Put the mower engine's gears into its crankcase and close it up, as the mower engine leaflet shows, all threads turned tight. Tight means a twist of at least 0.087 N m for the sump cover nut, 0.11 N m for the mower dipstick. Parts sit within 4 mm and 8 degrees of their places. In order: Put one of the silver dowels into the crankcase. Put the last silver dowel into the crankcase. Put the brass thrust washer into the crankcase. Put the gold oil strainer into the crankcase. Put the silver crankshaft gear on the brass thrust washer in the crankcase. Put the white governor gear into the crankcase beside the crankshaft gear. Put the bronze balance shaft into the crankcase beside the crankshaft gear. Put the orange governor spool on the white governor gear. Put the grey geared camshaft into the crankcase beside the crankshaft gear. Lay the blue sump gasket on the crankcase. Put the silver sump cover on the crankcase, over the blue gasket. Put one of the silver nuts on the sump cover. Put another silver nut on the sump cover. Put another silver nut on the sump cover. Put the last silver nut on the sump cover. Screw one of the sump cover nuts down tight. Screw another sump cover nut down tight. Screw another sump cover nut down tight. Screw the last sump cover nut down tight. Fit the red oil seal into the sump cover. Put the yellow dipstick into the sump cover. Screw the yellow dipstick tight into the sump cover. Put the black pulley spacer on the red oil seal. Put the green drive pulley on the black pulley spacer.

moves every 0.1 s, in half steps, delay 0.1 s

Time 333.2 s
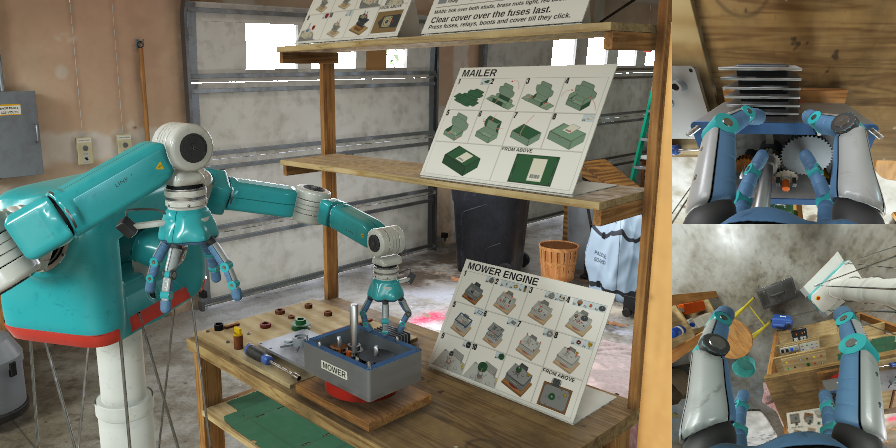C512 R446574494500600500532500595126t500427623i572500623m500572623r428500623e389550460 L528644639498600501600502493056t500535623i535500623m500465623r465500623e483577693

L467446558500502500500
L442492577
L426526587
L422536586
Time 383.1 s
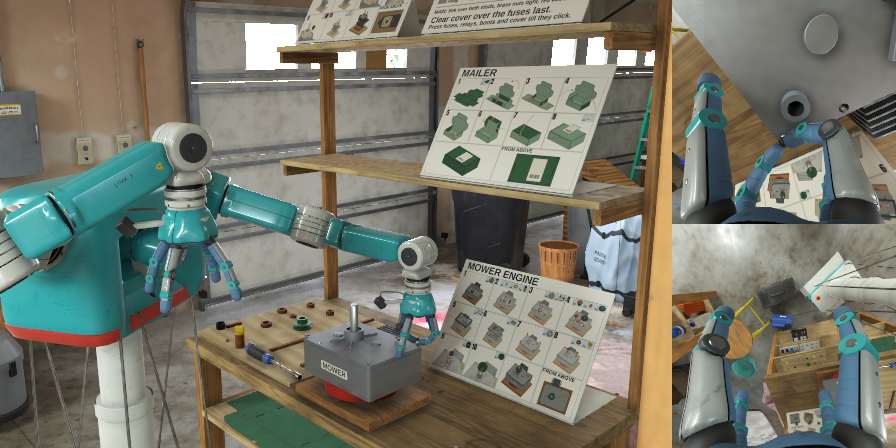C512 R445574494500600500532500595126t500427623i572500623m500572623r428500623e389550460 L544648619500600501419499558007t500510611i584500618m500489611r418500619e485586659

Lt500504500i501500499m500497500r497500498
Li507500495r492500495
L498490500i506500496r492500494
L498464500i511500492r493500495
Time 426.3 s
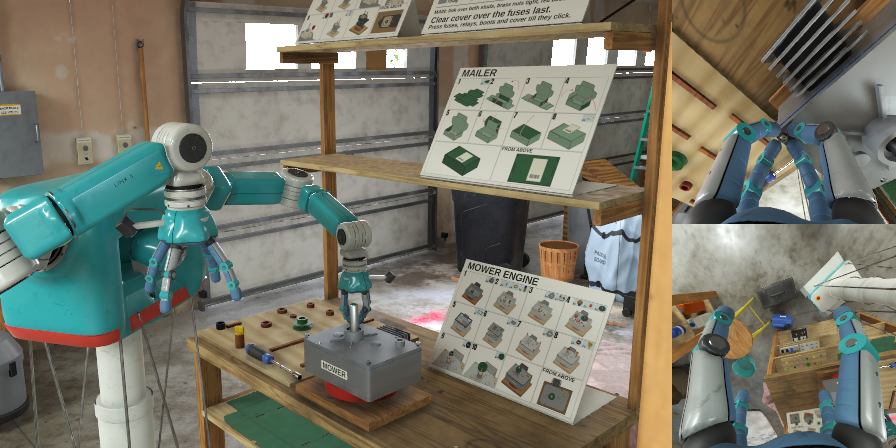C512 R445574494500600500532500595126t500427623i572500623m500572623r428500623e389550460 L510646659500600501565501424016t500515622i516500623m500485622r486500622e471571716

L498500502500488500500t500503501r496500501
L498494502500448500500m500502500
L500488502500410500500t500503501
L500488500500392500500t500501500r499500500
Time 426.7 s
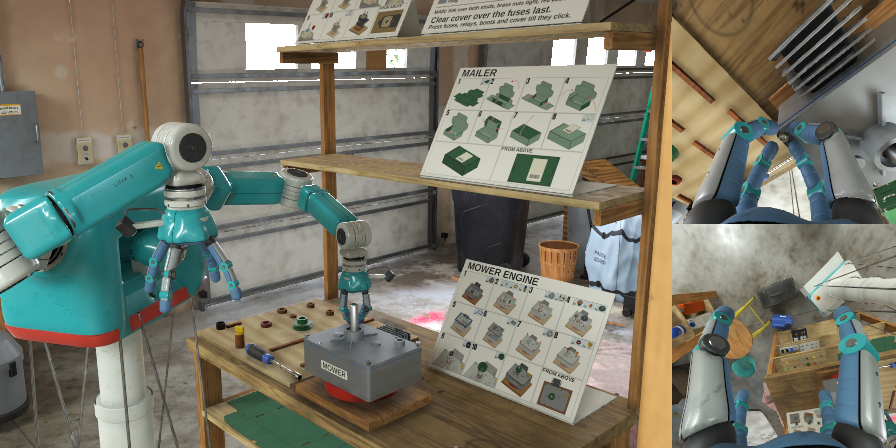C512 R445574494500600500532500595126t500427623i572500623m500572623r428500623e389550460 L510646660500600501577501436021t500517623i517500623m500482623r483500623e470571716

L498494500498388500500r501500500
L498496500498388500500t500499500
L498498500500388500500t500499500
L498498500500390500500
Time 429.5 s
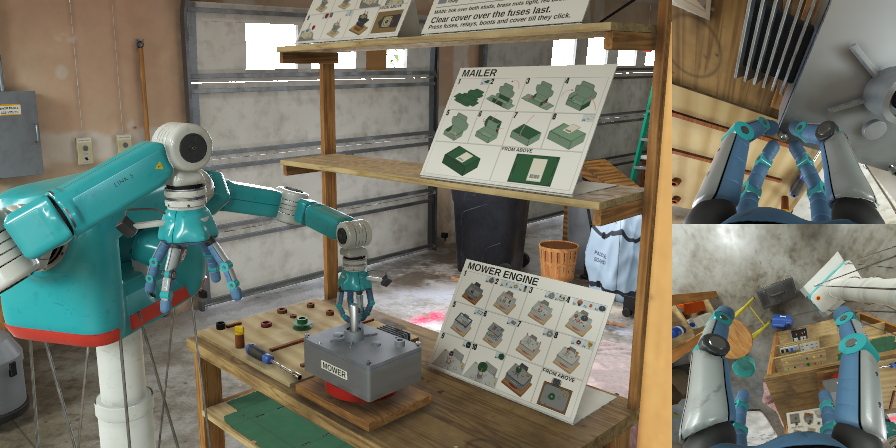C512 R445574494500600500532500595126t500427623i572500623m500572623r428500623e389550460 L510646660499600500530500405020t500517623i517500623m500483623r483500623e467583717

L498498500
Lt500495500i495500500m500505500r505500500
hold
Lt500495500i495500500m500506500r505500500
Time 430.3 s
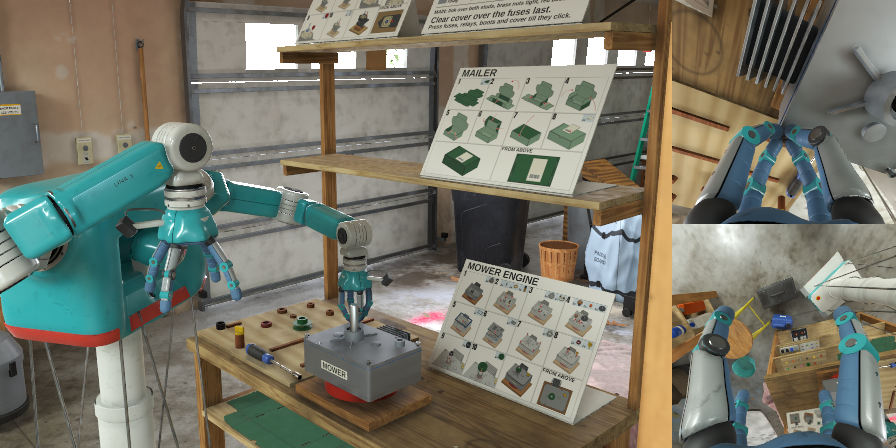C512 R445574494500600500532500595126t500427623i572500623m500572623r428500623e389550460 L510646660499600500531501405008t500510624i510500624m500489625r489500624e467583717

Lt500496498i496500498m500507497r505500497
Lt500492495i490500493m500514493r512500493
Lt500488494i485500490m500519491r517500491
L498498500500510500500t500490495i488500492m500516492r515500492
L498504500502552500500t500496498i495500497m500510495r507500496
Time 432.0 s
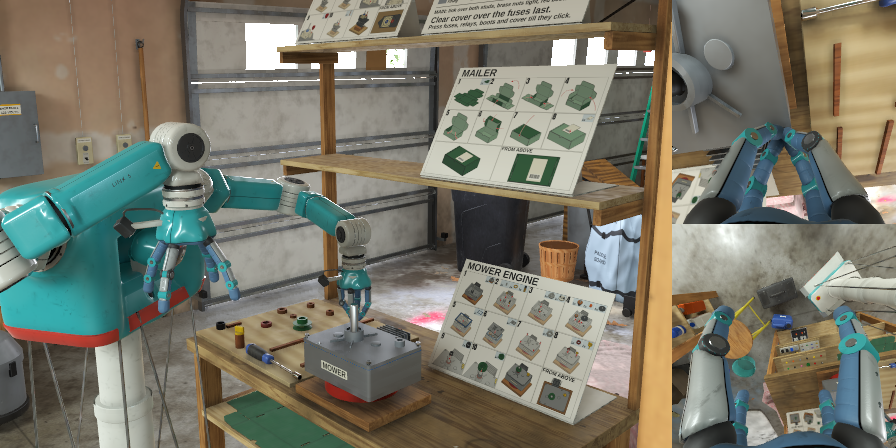C512 R445574494501600500532500595126t500427623i572500623m500572623r428500623e389550460 L510645659500600500407500536000t500504624i509500624m500492624r490500624e469577717

L501516504500612500500t500488492i480500488m500519488r520500488
L501514504500614502500t500488493i481500489m500518489r519500489
L500514502502614502500e504494497
L500514502502614500500e504492497
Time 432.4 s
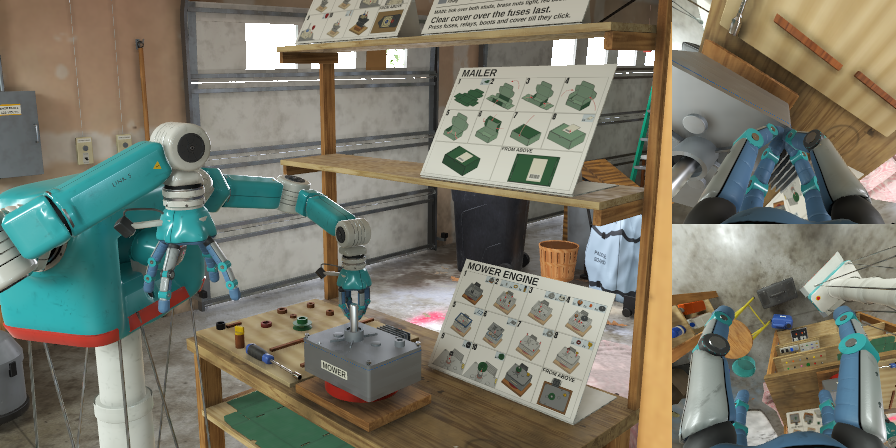C512 R445574494501600500532500595126t500427623i572500623m500572623r428500623e389550460 L510645659500600500464499593000t500505623i507500623m500494623r492500623e469575717

L500514502500612500500
L500514502500612502500
L500514502500614502500
L500514500500612502500
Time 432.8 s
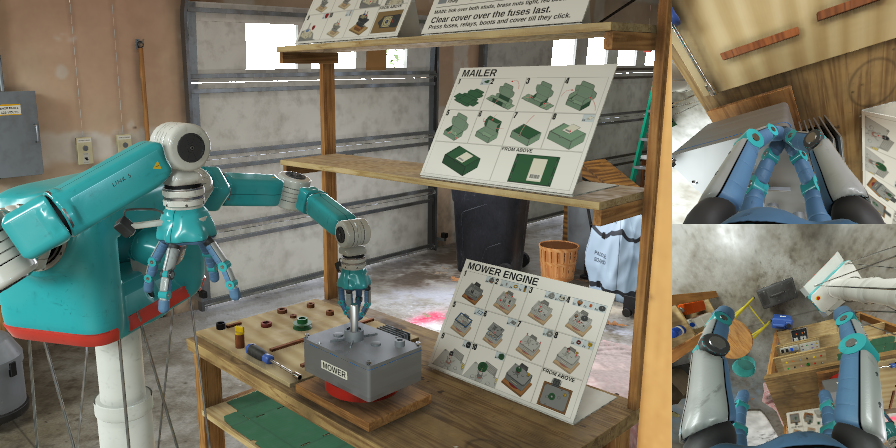C512 R445574494501600500532500595126t500427623i572500623m500572623r428500623e389550460 L510645660500600501546499589000t500505623i507500623m500494623r493500623e470573717

L500514500500612500500
L500514500500612500500
L500514500500614500500
L500516500500612502500
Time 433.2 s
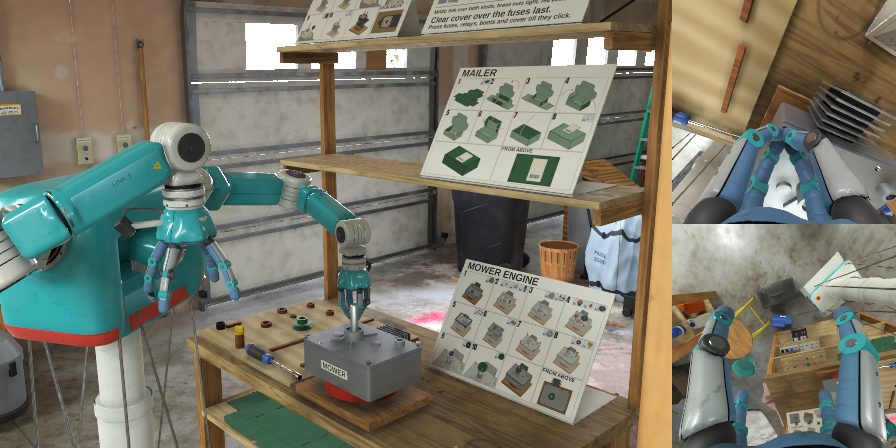C512 R445574494501600500532500595126t500427623i572500623m500572623r428500623e389550460 L510645660500600501597500525000t500505623i507500623m500494623r493500623e470572716

L500516500502612502500e505496495
L500516500500614500500
L500516500500604500500
L500516500500562502500
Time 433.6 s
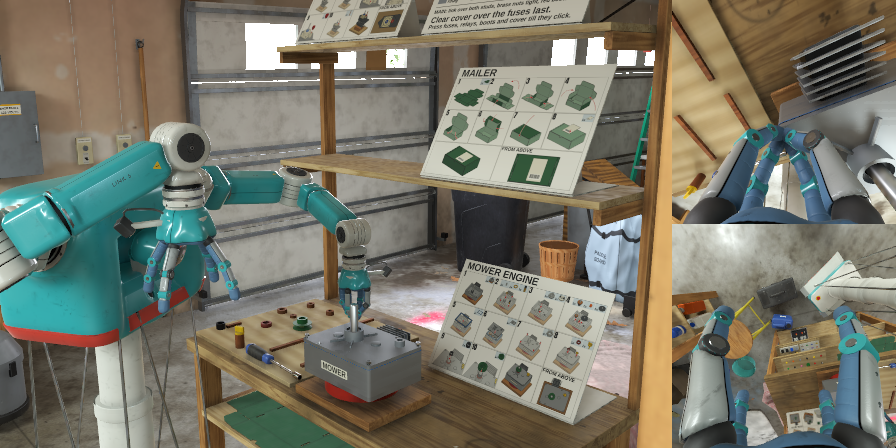C512 R445574494501600500532500595126t500427623i572500623m500572623r428500623e389550460 L510645660500600501583500445000t500505623i507500623m500494623r493500623e471570716

hold
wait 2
Lt500491494i485500491m500514491r515500491
Lt500500498i495500496m500504496r505500496
Lt500509500i506500499m500493499r494500499
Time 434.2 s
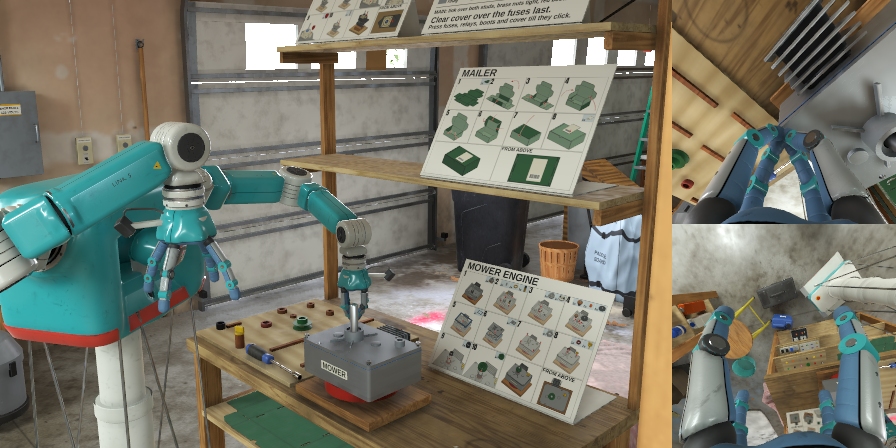C512 R445574494501600500532500595126t500427623i572500623m500572623r428500623e389550460 L510645660500600501566501424000t500505623i507500623m500494623r493500623e471570716

Lt500512500i510500500m500489500r491500500
L498512500t500512501m500488501r491500501
L498508500t500508501i506500501m500487503r492500501
Lt500503501m500491503r496500501
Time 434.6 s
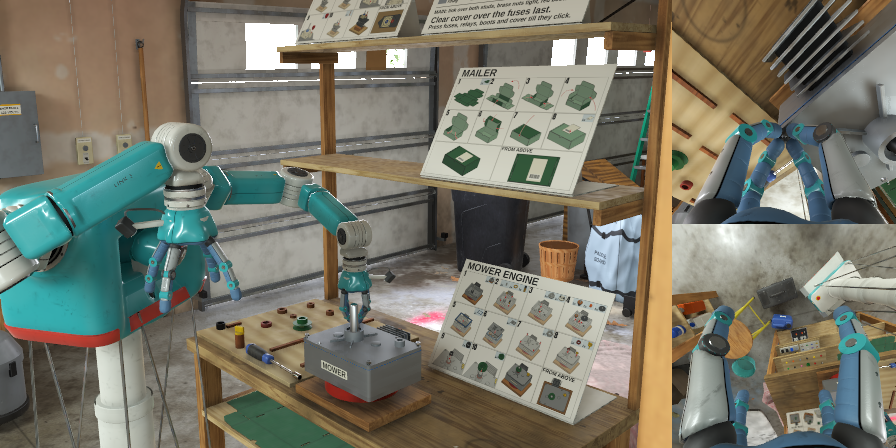C512 R445574494500600500532500595126t500427623i572500623m500572623r428500623e389550460 L510646660499600501565501424012t500514622i514500623m500488621r487500622e471571716

Lt500503502m500498501r496500502
L498498500500472500500t500502501i498500499m500501500r498500501
L498490500500426500500t500498499i493500497m500508497r504500498
L500488500500396500500t500494497i488500494m500512494r510500495
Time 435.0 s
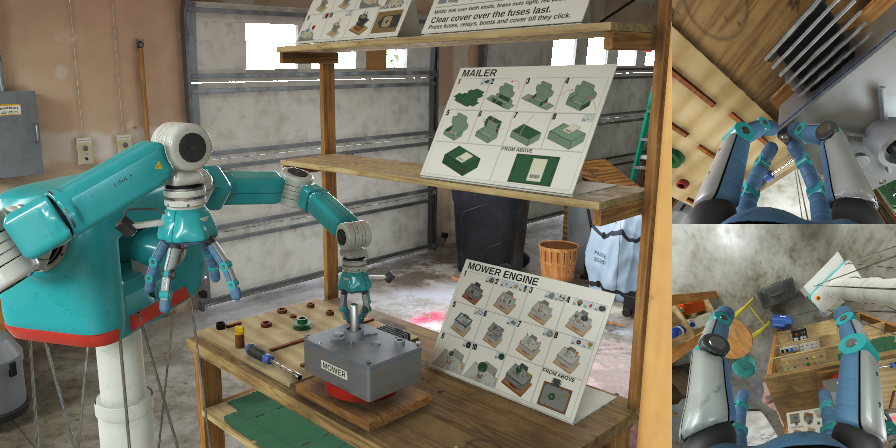C512 R445574494500600500532500595126t500427623i572500623m500572623r428500623e389550460 L510646660499600501571501430021t500516622i516500623m500481623r485500622e471571716

L500490500500388500500t500501501i502500501m500501501r499500501
L498496500500388500500m500497502
L498498500500390500500e500500500
L498498500500390500500
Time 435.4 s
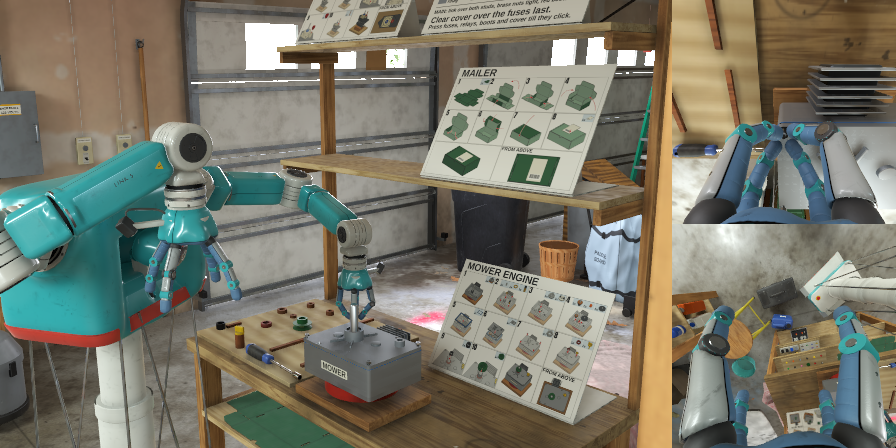C512 R445574494500600500532500595126t500427623i572500623m500572623r428500623e389550460 L510645660499600501600501503015t500515622i513500622m500486622r487500622e470572716

L498496500500388498500
L498498500500388500500r499500500
L498498502500388500500
L500498500500388500500
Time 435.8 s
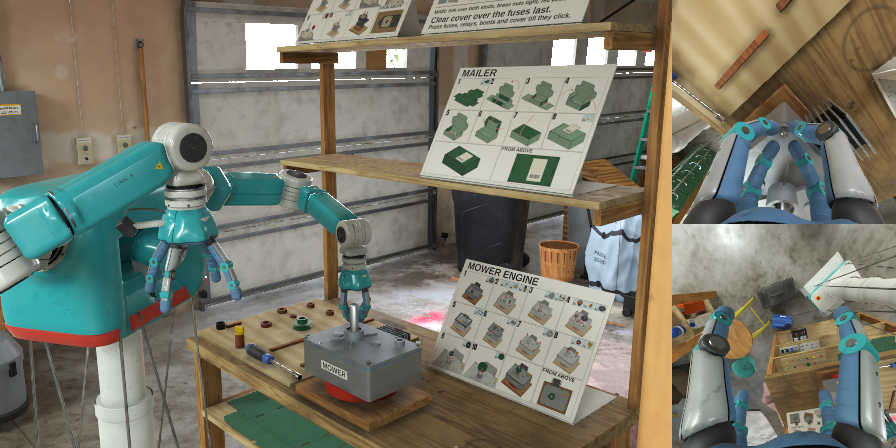C512 R445574494500600500532500595126t500427623i572500623m500572623r428500623e389550460 L510645660499600501565500576020t500517623i516500623m500484623r484500623e470572716

L498498500500390500500
L498498500500390500500
L498498500500388500500e500500500
L498498500500388500500
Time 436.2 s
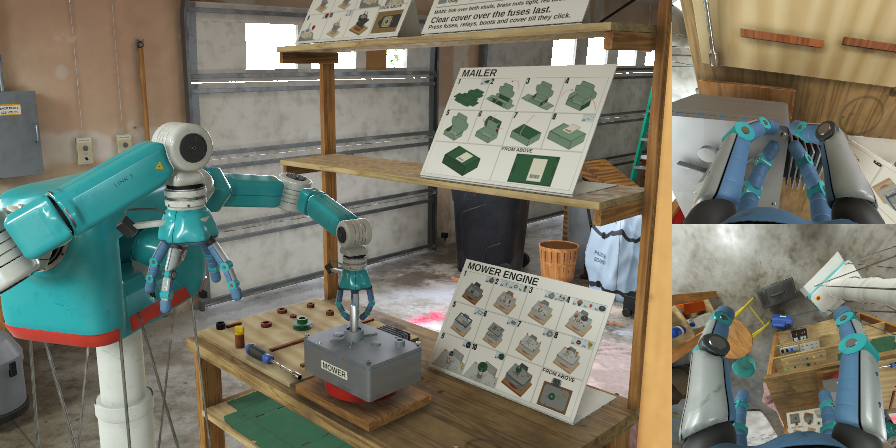C512 R445574494500600500532500595126t500427623i572500623m500572623r428500623e389550460 L510645660499600501486499599020t500517623i516500623m500484623r484500623e470574717

L500496500500390498500
L498498500500390498500
L498498500500388500500
L498498500498388500500
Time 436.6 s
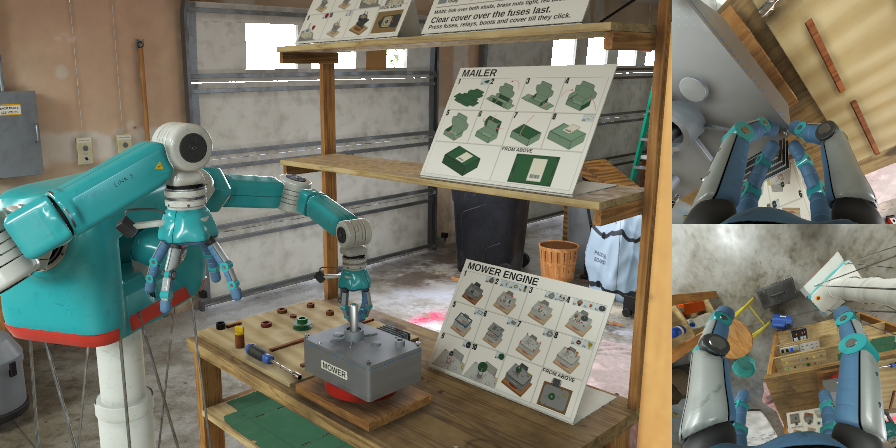C512 R445574494500600500532500595126t500427623i572500623m500572623r428500623e389550460 L510645660500600501417499556020t500517623i516500623m500484623r483500623e469575717

L500496500498390500500
L498498502500390500500
L498498500500388500500
L498498500500388500500e498506500
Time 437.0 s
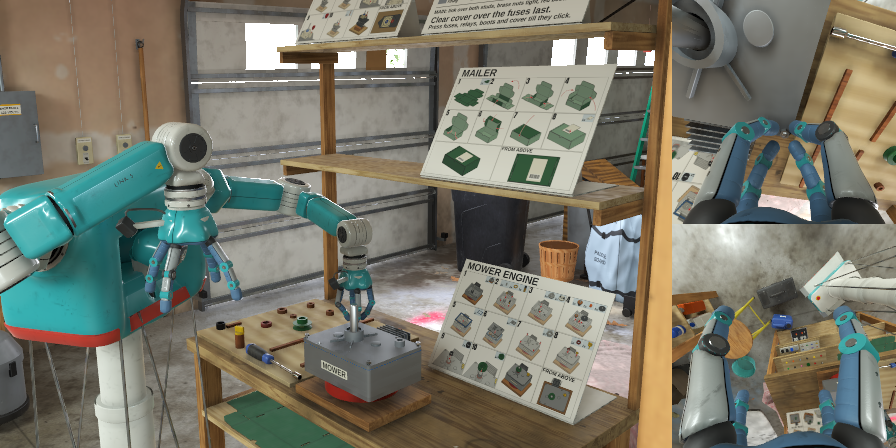C512 R445574494500600500532500595126t500427623i572500623m500572623r428500623e389550460 L510645660499600501403499475020t500517623i516500623m500484623r483500623e469578717

L498496500500390500500
L498496500500390498500
L498498500500390498500
L500500500500388500500e500508498
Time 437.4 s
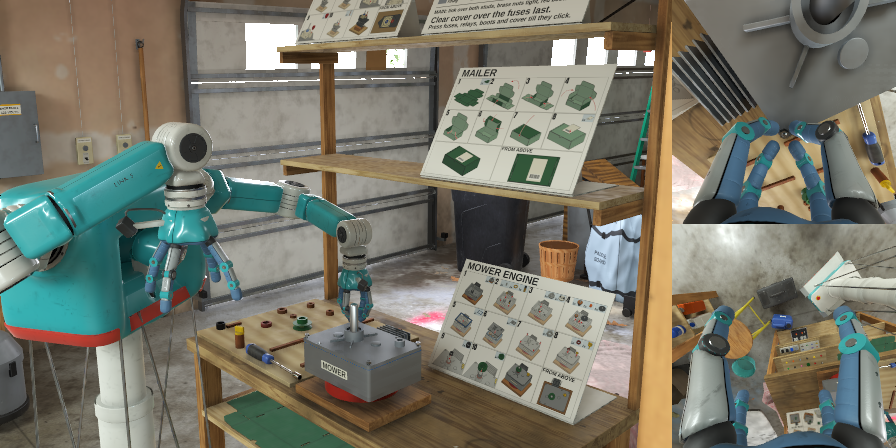C512 R445574494500600500532500595126t500427623i572500623m500572623r428500623e389550460 L510645660499600501453500412020t500517623i516500623m500484623r483500623e468579717

L498504500500388500500
L498502500500418500500
L498500500500464500500
L498498500500492500500
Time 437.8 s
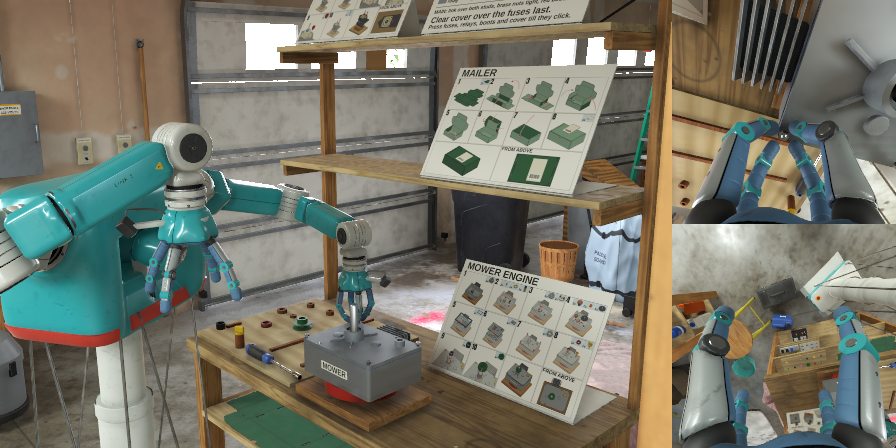C512 R445574494500600500532500595126t500427623i572500623m500572623r428500623e389550460 L510646660499600501527501404020t500517623i516500623m500484623r483500623e468582717

L498498500
Lt500499500i499500500r501500500
Lt500495500i495500500m500504500r505500500
hold
Lt500495500i495500500m500505500r505500500
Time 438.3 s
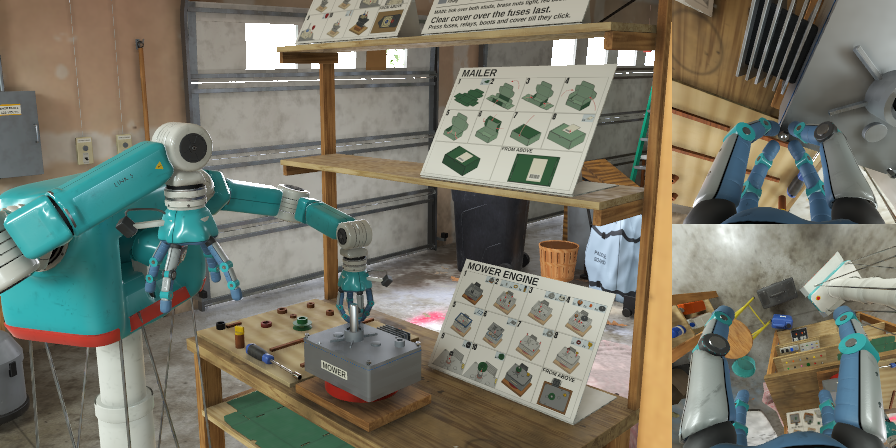C512 R445574494500600500532500595126t500427623i572500623m500572623r428500623e389550460 L510646660499600501531501405016t500515623i515500623m500485623r485500623e468582717

Lt500495500i494500500m500505500r505500500
Lt500495500i495500500m500505500r505500500
Lt500494500i494500500m500505500r505500500
Lt500497498i496500498m500504498r504500498
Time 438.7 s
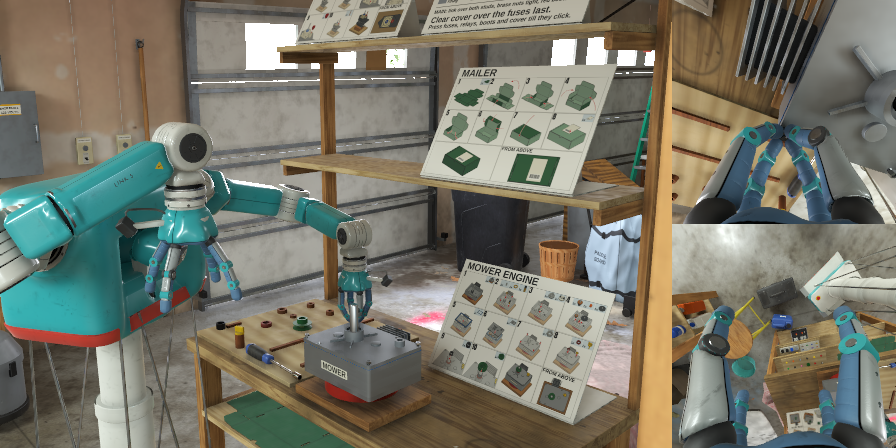C512 R445574494500600500532500595126t500427623i572500623m500572623r428500623e389550460 L510646660499600501530501405007t500510624i510500624m500489624r489500624e468582717

Lt500493496i490500494m500510494r510500494
Lt500489492i484500489m500516489r516500489
Lt500493495i489500493m500510494r511500493
L498502500500528500500t500497498i494500497m500506497r506500497
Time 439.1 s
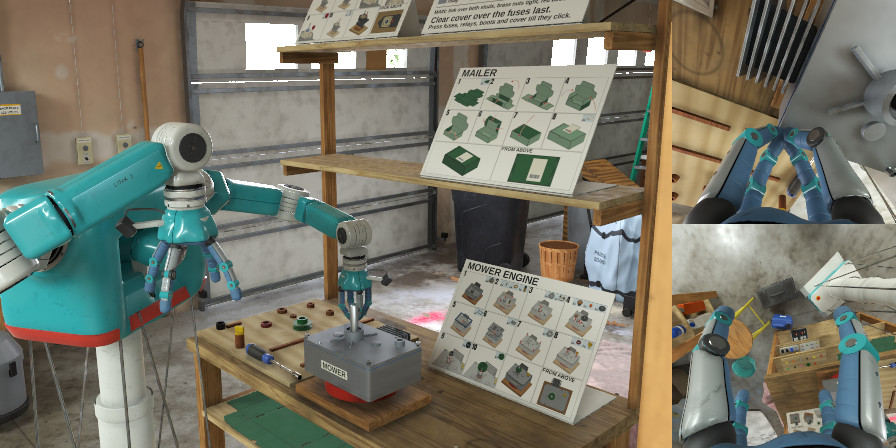C512 R445574494500600500532500595126t500427623i572500623m500572623r428500623e389550460 L510645660499600501530501405000t500506622i507500622m500492622r493500622e468582717

L500504502500574500500t500497498i492500496m500507496r507500496
L500506500500602500500t500495497i491500495m500508495r508500495
L500510500500612500500t500494497i490500494m500509495r510500495
L500510500500614500500t500498502i497500502m500497502r497500502
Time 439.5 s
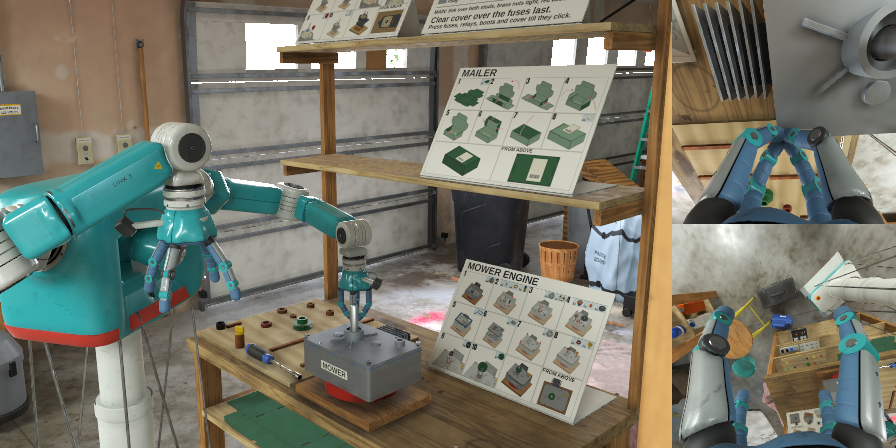C512 R445574494501600500532500595126t500427623i572500623m500572623r428500623e389550460 L510646660500600501475501403001t500506621i507500622m500492621r493500622e468581717

L500510502500612500500
L500510502500612502500t500498501i497500501e504490499
L499512504500614502500t500499499i495500497m500503499r503500499e504488499
L499514504500612500500t500496496i490500493m500509495r509500495
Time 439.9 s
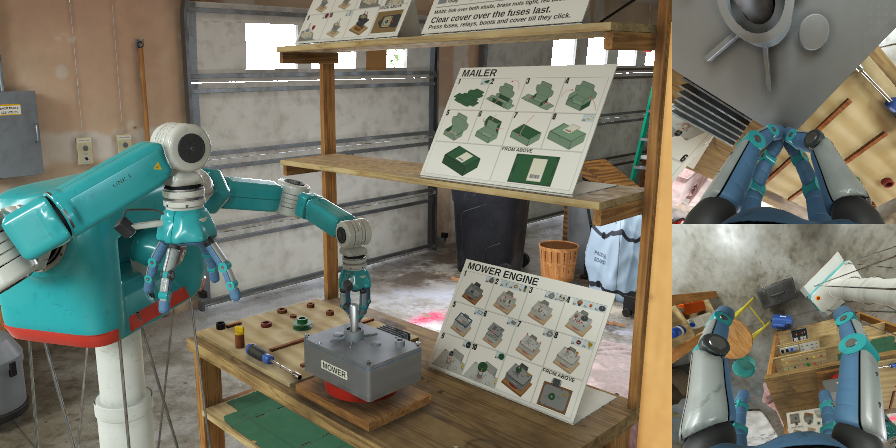C512 R445574494501600500532500595126t500427623i572500623m500572623r428500623e389550460 L510645659500600500411500454002t500505623i508500625m500490623r491500623e469578717

L499514504502612500500t500496497
L499514504502614500500t500494497i490500494m500508496r509500496
L500512502502612500500
L500512502500612500500
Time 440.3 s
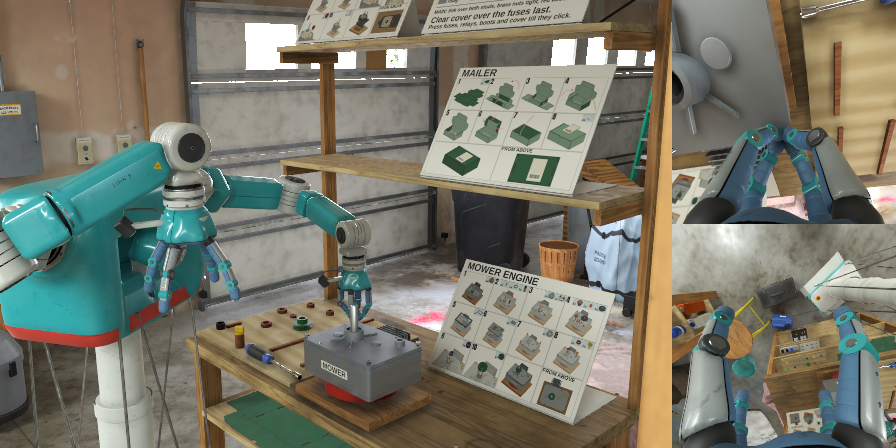C512 R445574494501600500532500595126t500427623i572500623m500572623r428500623e389550460 L510645659500600500407500536000t500506622i507500623m500493622r492500622e469576717

L500512502500614502500i489500494m500508496r509500495
L500512502502614500500t500493497i488500493m500509495r511500494
L500512502500612500500t500492496i486500492m500510494r512500493
L500512502500614500500i485500492m500512494r513500493e504494497
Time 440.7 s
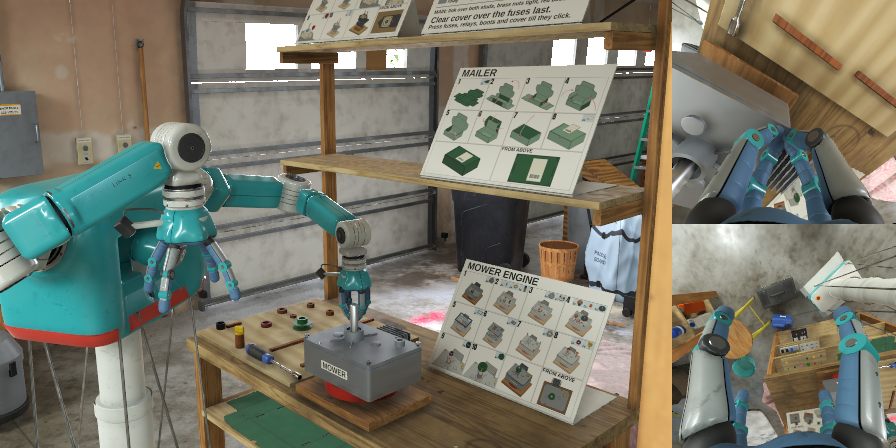C512 R445574494501600500532500595126t500427623i572500623m500572623r428500623e389550460 L510645660500600501465499594000t500505622i507500623m500493622r492500622e469575717

L500514502500614500500t500491495i484500491m500513493r514500492e505494495
L500514500500612500500t500490495i483500490m500514492r516500491
L500514500500612500500t500489494i482500489m500514491
L500514500500614500500
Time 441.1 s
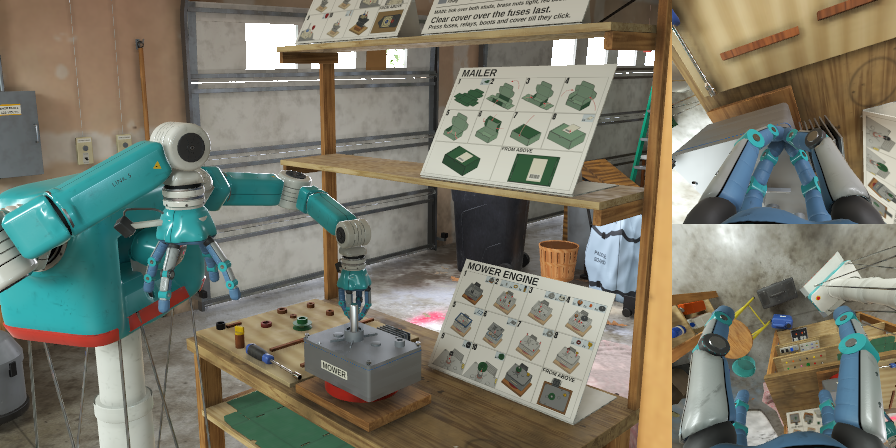C512 R445574494501600500532500595126t500427623i572500623m500572623r428500623e389550460 L510645660500600500546500589000t500505622i507500623m500493622r493500623e470573717

L500514500500612502500r516500490
L500514500500612502500
L500514500500614500500
L500514500500614500500
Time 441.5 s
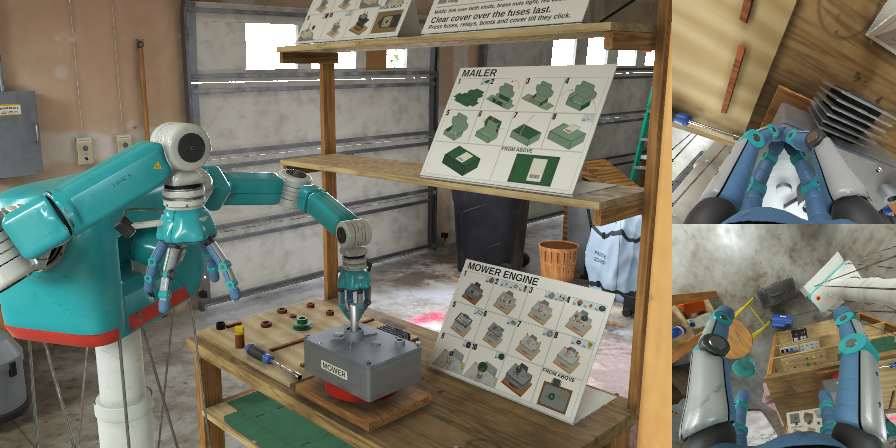C512 R445574494501600500532500595126t500427623i572500623m500572623r428500623e389550460 L510645660499600500597501525000t500505622i506500623m500493622r493500623e470572716

L500514500500612500500e505494495
L500514500500612500500e505494495
L500514500500614502500
L500514500500584502500
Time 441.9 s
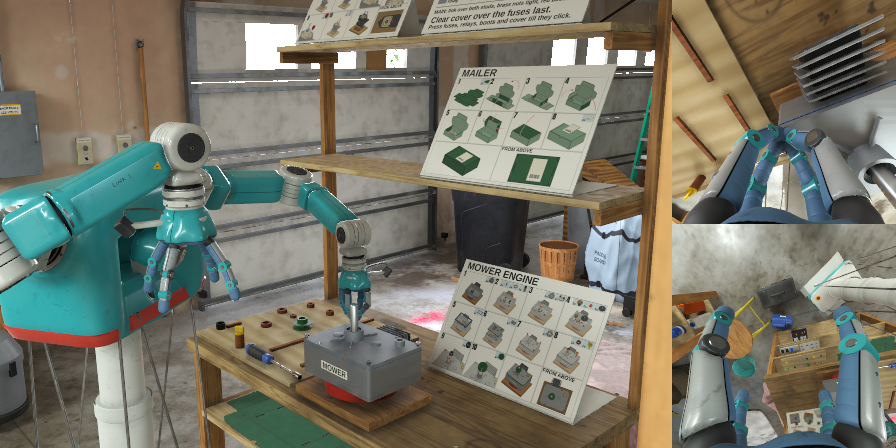C512 R445574494501600500532500595126t500427623i572500623m500572623r428500623e389550460 L510645660500600500583500444000t500505622i506500623m500493622r493500623e471570716

L498514500500538500500
L498514500500510500500t500490494
hold
hold
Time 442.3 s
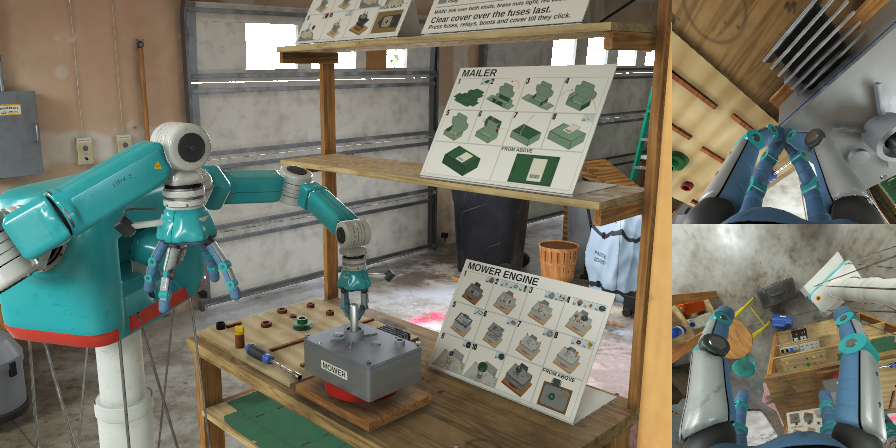C512 R445574494501600500532500595126t500427623i572500623m500572623r428500623e389550460 L510645660500600500565500424000t500505622i506500623m500493622r493500623e471569716

Lt500492495i486500491m500512493r513500492
Lt500500498i496500496m500503497r504500497
Lt500509500i507500499m500493500r494500500
Lt500511501i510500500m500490501r491500501
Lt500512502m500490502r489500502
Lt500508502i507500501r488500503
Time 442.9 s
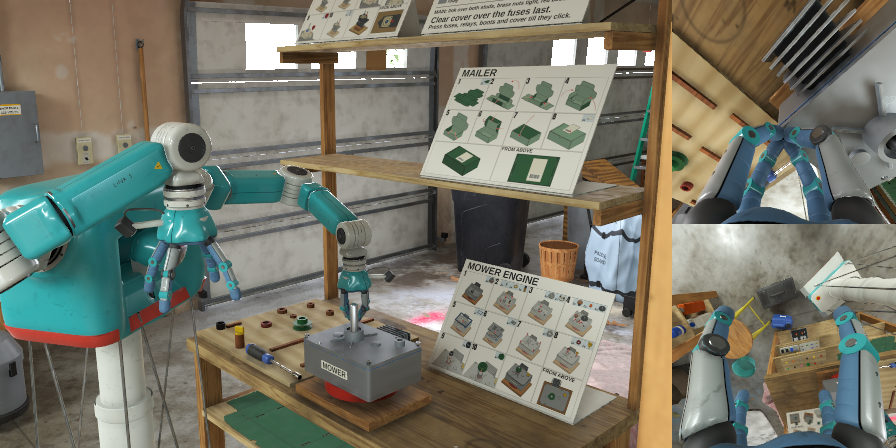C512 R445574494501600500532500595126t500427623i572500623m500572623r428500623e389550460 L510646660500600500565501424008t500511622i511500622m500489621r492500620e471570716

Lm500497501
Lt500506503i501500500r491500503
L498498500500472500500t500507503r492500503
L498490500500426500500t500507503
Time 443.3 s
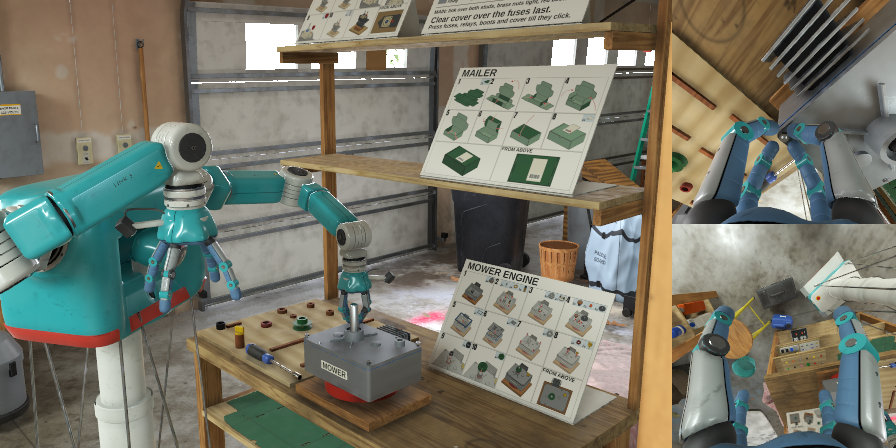C512 R445574494500600500532500595126t500427623i572500623m500572623r428500623e389550460 L510647660500600500565500424018t500514621i517500623m500483623r485500621e471570716

L500488500500398502500t500506502m500501500
L500492500500390500500t500500501r501500500
L498496500500388500500t500497499r504500499
L498496500500388500500t500496499
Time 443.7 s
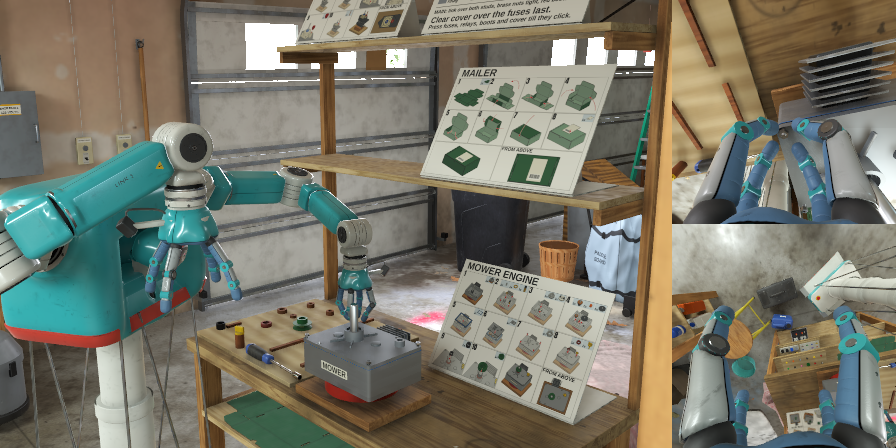C512 R445574494500600500532500595126t500427623i572500623m500572623r428500623e389550460 L510645660499600501598501481024t500521624i517500623m500483623r478500624e470570716

L500496500500388500500
L500498500500388500500r502500500e500500500
L498498500500388500500
L498498500500390500500r501500500
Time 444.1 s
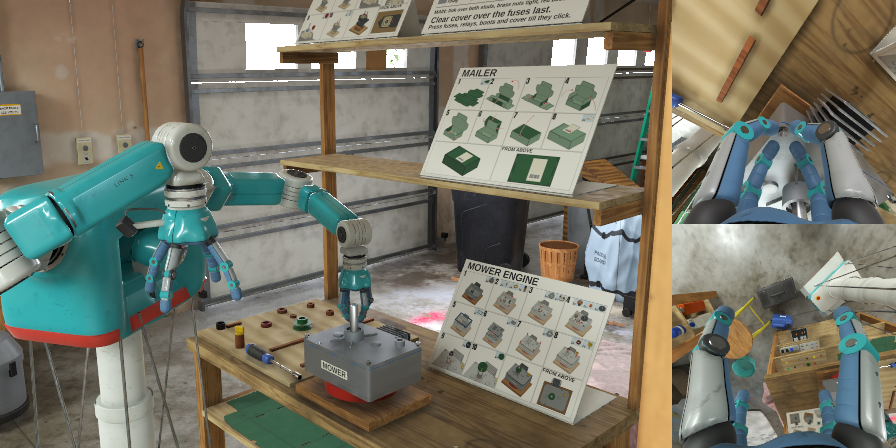C512 R445574494500600500532500595126t500427623i572500623m500572623r428500623e389550460 L510645660499600501579500561020t500517623i517500623m500484623r482500623e470571716

L498498500500390500500
L498498502500388500500
L498496500500388500500
L498498500500388500500
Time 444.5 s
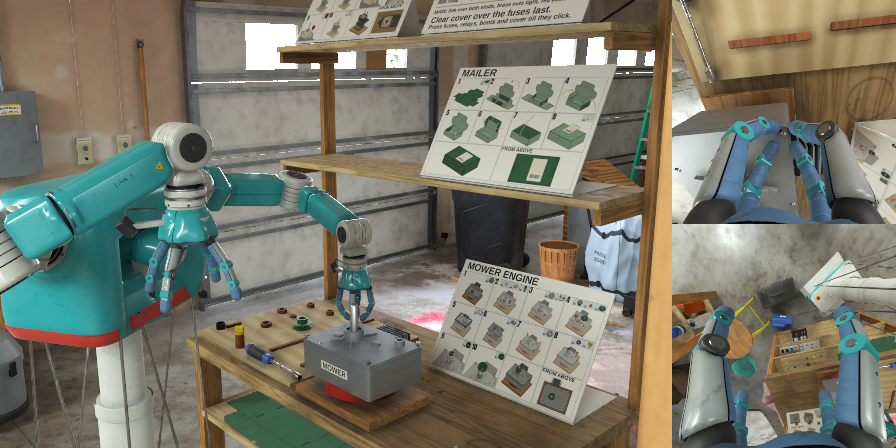C512 R445574494500600500532500595126t500427623i572500623m500572623r428500623e389550460 L510645660499600501508499600020t500517623i517500623m500484623r483500623e470573717

L500498500498390500500e500500500
L500498500498390500500
L498496500500388500500
L498498500500388500500
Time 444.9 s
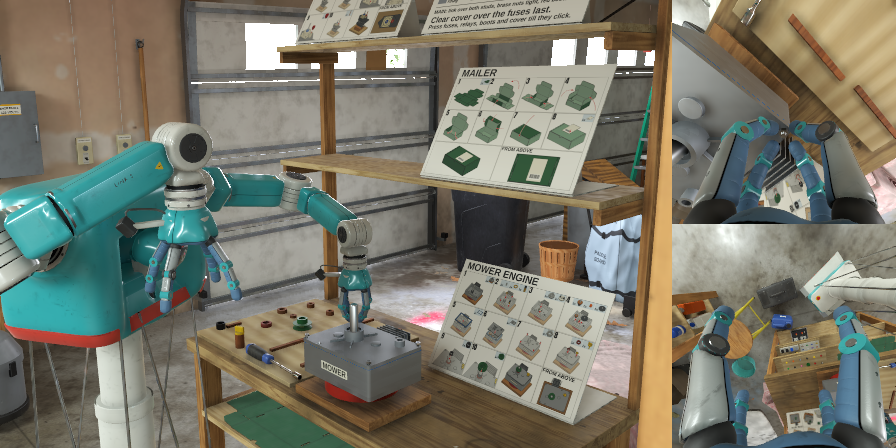C512 R445574494500600500532500595126t500427623i572500623m500572623r428500623e389550460 L510645660499600500431499572020t500517623i517500623m500484623r483500623e470574717

L498498500500390500500
L498498500500390500500
L498498500500388500500
L498496500500388500500
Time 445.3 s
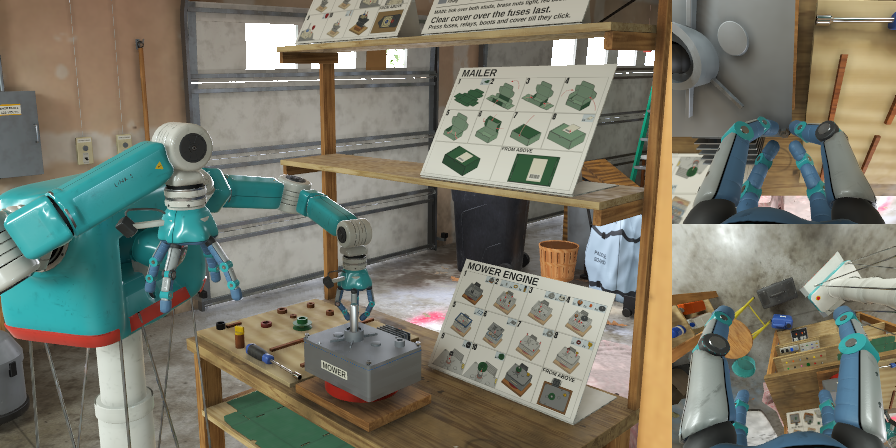C512 R445574494500600500532500595126t500427623i572500623m500572623r428500623e389550460 L510645660499600501400499497020t500517623i517500623m500484623r483500623e469576717

L498498502500388500500
L500498500500388500500e498504500
L498498500500388500500
L498496500500390500500
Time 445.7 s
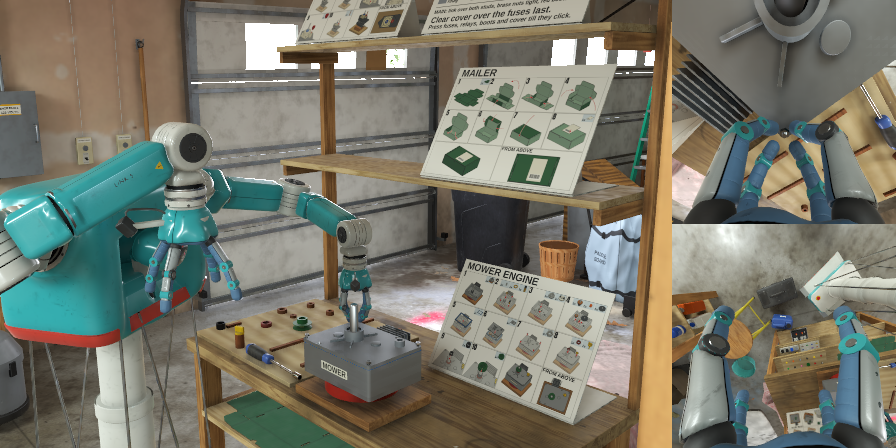C512 R445574494500600500532500595126t500427623i572500623m500572623r428500623e389550460 L510645660499600501436500423020t500517623i517500623m500484623r483500623e469578717

L498500500500390500500
L498502500500388500500
L498502500500418500500
L498500500500464498500
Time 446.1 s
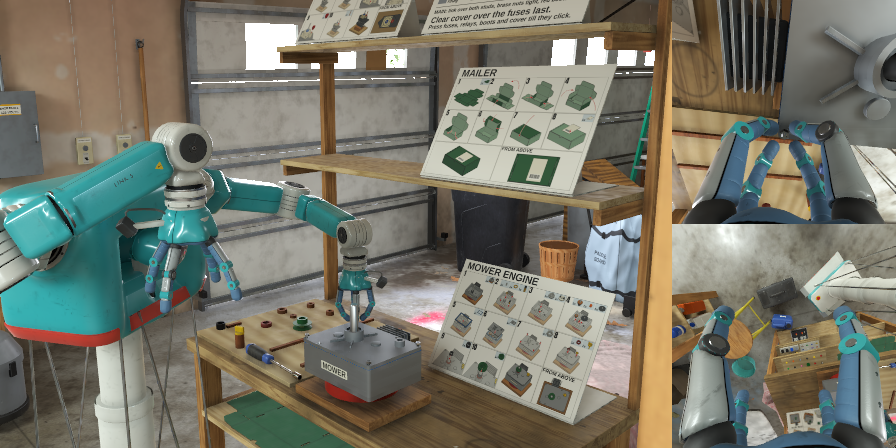C512 R445574494500600500532500595126t500427623i572500623m500572623r428500623e389550460 L510645660499600501515501401020t500517623i517500623m500484623r483500623e468580717

L500498500
L498498500500500500500
L498498500t500499500m500501500r501500500
Lt500494500i496500500m500505500r505500500
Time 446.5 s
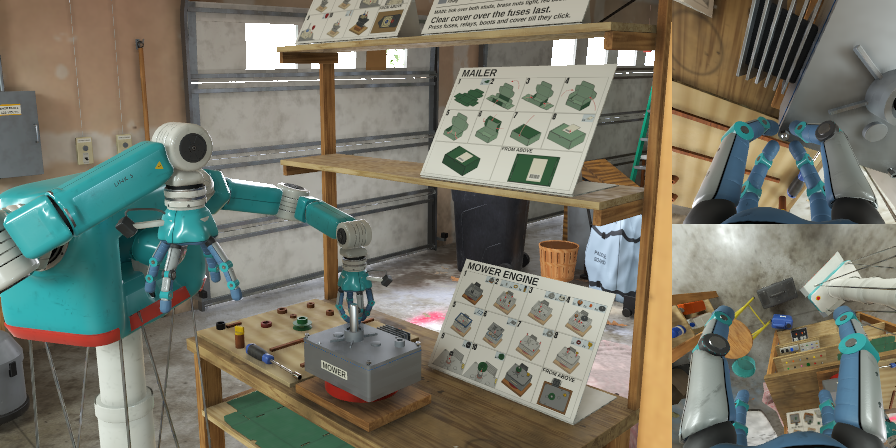C512 R445574494500600500532500595126t500427623i572500623m500572623r428500623e389550460 L510646660499600501530501405020t500517623i517500623m500484623r483500623e468581717

hold
Lt500494500i495500500m500505500r506500500
Lt500494500i495500500m500506500r506500500
Lt500494500i495500500m500506500r506500500
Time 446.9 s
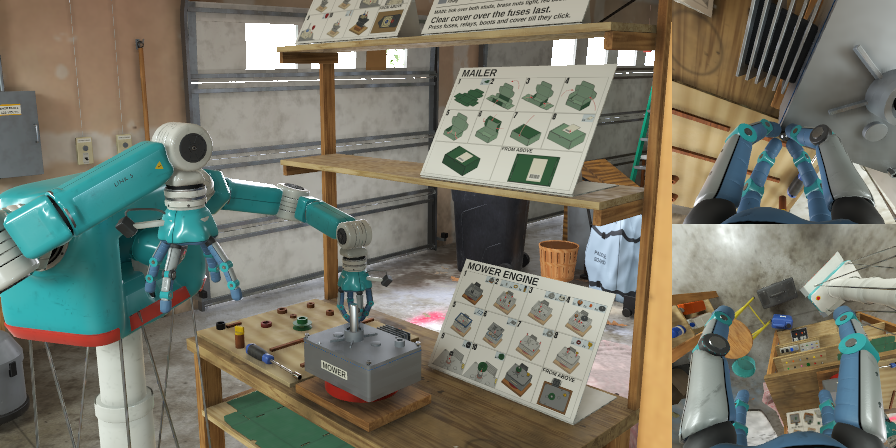C512 R445574494500600500532500595126t500427623i572500623m500572623r428500623e389550460 L510646660499600501530501405009t500511624i513500623m500488623r488500624e468581717

Lt500499499i495500500m500506499r506500499
Lt500500499i495500500m500501499r501500499
Lt500499499i498500500m500503499r503500499
Lt500491496i491500495m500511494r511500494
Lr512500494
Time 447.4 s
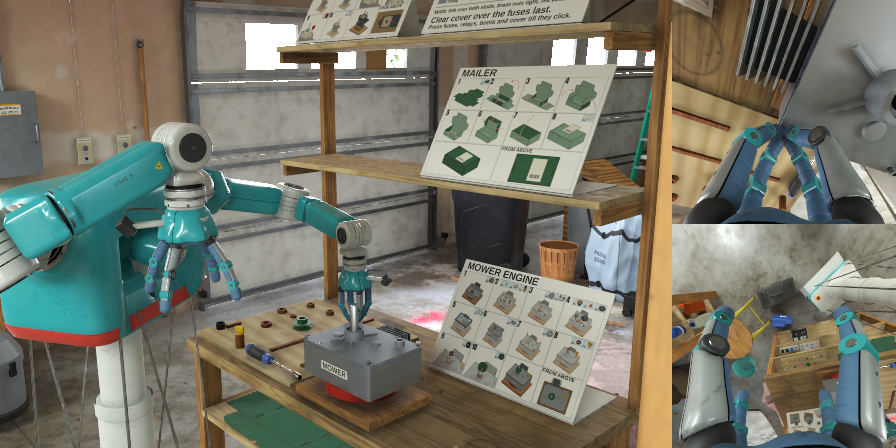C512 R445574494500600500532500595126t500427623i572500623m500572623r428500623e389550460 L510646660499600501530501405006t500510624i509500624m500490624r490500624e468581717

L500500500500528500500
L500506500500574500500t500494497m500509495r509500495e504492499
L500508500500602500500t500493497i492500495m500510495r510500495
L500512500500610502500t500492496i490500494m500511493r512500493
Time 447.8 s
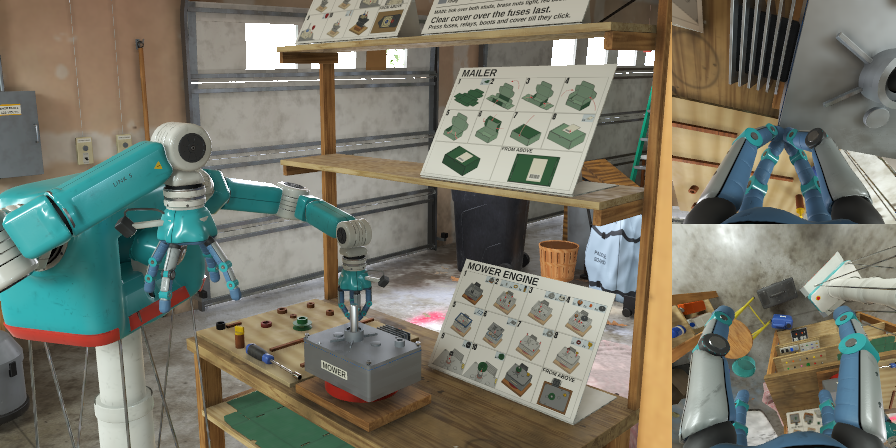C512 R445574494501600500532500595126t500427623i572500623m500572623r428500623e389550460 L510645660499600501505501400000t500506622i507500622m500494623r493500623e468580717

L500512500500612502500i489500493m500513492r513500492
L500512500500614500500t500491495i488500493m500514492r514500492
L500512500498614500500t500490494i487500492m500515491r516500491
L500512500500614500500t500489494i486500491m500516490r517500490e504492497
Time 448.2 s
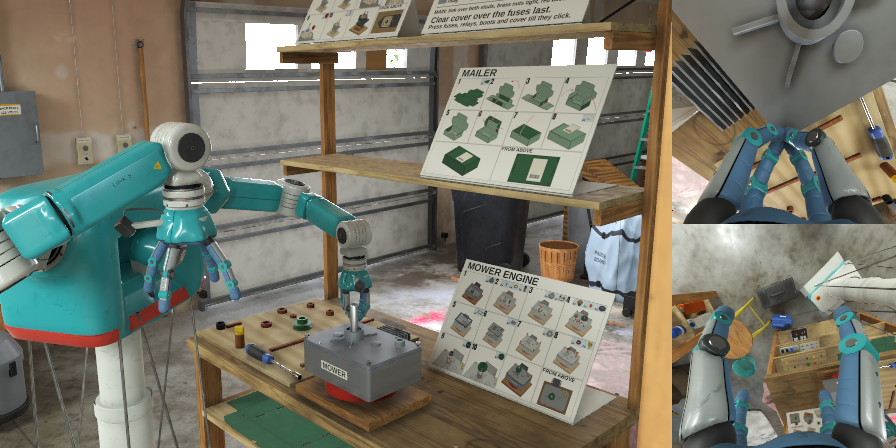C512 R445574494501600500532500595126t500427623i572500623m500572623r428500623e389550460 L510645660499600501430500429000t500505622i507500622m500494623r493500623e469578717

L500512500500612500500t500489493i484500490m500517489r518500489
L500512500500612502500t500488493i483500489m500518488r519500488
L500512500500614502500t500487492i482500488m500519487r520500487
L498512500500614500500i481500487m500520486r521500486
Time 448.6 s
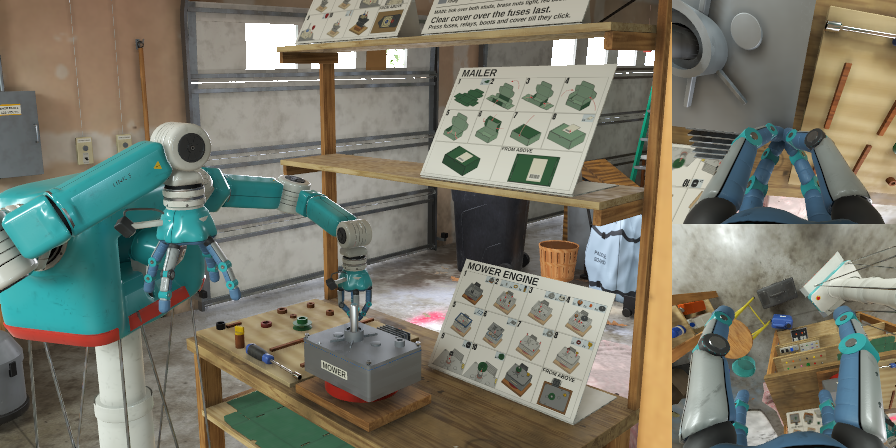C512 R445574494501600500532500595126t500427623i572500623m500572623r428500623e389550460 L510645660499600501400499505000t500505622i507500622m500494622r493500623e469576716

L498514500500614500500t500486491i480500486m500521485r523500485
L498516502500612500500t500485490i479500485m500522484r524500483
L498518502500612502500t500484489i478500483m500523482r525500482
L500520502500612502500t500483488i477500482m500524481r526500481
